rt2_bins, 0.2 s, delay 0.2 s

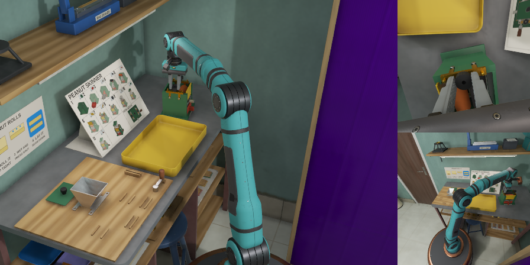R 743 344 168, 0 1 -100, 14 99 1, 26. Base. Camera -1182 163 1146, 84 3 -54, 5 -100 2

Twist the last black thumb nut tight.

0 128 128 128 128 128 69 255 128 128 128
